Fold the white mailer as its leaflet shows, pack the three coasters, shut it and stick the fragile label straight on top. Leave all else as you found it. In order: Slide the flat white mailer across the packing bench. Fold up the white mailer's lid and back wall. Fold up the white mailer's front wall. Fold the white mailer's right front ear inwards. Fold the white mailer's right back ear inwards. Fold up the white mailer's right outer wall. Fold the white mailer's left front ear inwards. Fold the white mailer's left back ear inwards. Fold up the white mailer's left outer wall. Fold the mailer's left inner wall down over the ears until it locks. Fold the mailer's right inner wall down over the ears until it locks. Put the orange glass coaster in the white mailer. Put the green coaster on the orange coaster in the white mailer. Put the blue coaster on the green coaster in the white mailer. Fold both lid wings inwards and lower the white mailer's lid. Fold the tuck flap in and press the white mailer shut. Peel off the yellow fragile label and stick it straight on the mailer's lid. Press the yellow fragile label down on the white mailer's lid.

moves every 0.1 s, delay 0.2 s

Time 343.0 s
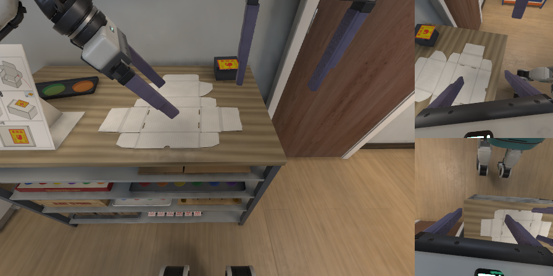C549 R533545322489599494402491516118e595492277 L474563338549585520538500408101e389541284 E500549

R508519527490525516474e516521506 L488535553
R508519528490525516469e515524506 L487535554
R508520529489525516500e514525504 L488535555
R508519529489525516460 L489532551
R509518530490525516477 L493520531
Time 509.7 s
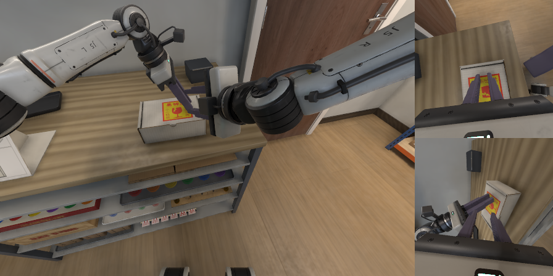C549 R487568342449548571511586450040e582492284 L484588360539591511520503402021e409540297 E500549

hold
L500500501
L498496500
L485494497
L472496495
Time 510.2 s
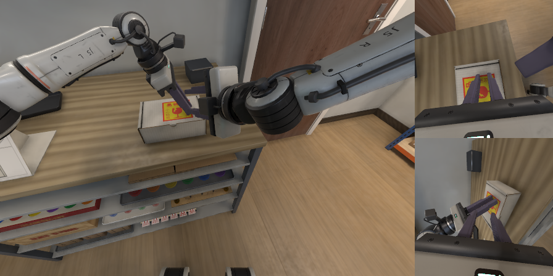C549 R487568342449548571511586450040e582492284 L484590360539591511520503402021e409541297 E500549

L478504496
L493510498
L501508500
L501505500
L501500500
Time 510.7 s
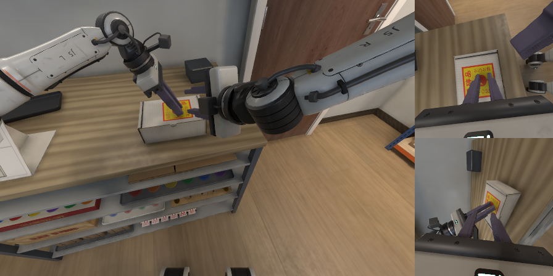C549 R487568342449548571511586450040e582492284 L476590358539591511520503402021e403542294 E500549

L498496500
L485494497
L473496494
L479504495
L492510499
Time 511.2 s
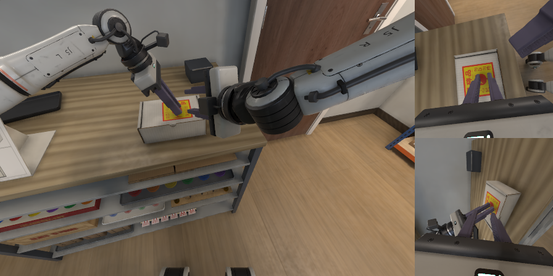C549 R487568342449548571511586450040e582492283 L473588357539591510520503402021e401541293 E500549

L500509500
hold
hold
hold
hold
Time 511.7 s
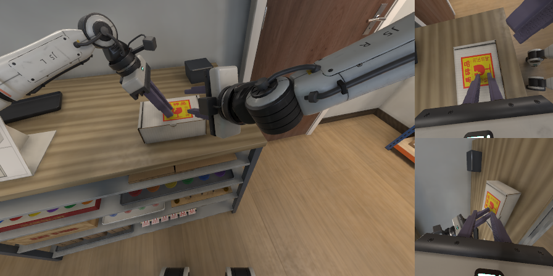C549 R487568342449548571511586450040e582492284 L468590356540591511520503402021e397542290 E500549

hold
R500501501
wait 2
R500500501
hold
R507497503500500500506 L500499500499500500510
R519492505 L498486499
R528488506499500500510 L488475495500500500519
R530486505 L472473487
R529486506500500500500e533504482 L458478482500500500512
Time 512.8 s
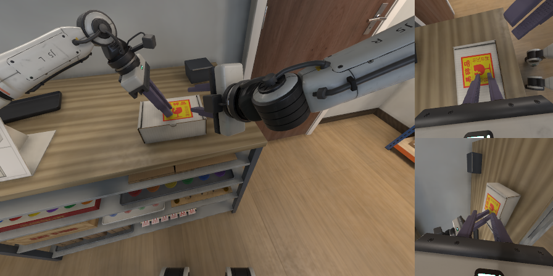C549 R491567343449548571511586450046e586491281 L468588356539591510520502402021e397541290 E500549

R529487506e536511483 L451480479
R523490505e526509487 L450480477
R511495502 L450480477
L460486483
L481494492
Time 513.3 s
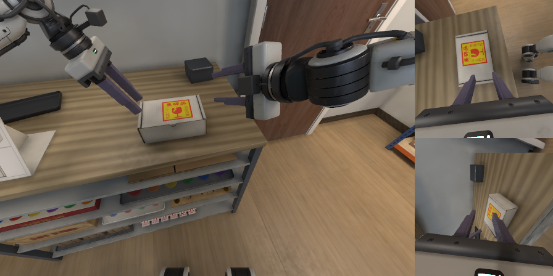C549 R506560346449548571511586450050e603493272 L446575346539591511520503402050e382537278 E500549

hold
hold
hold
hold
hold
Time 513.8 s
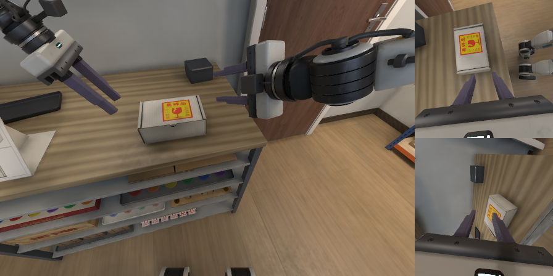C549 R507560346449548571511586450050e603493271 L435571342539591510520503402050e377536272 E500549

L500500500
hold
hold
hold
hold
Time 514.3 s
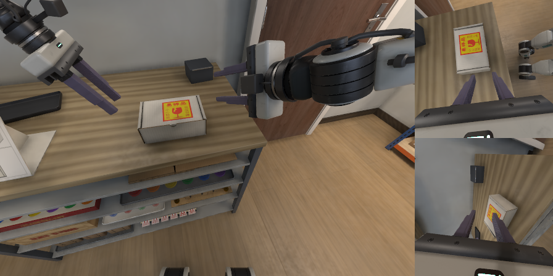C549 R507560346449548571511586450050e603493271 L435571342539591510520502402050e377536272 E500549

hold
hold
hold
hold
hold
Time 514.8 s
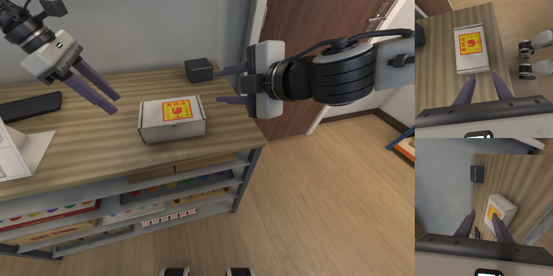C549 R507560346449548571511586450050e603493271 L435571342539591510520502402050e377536272 E500549

done
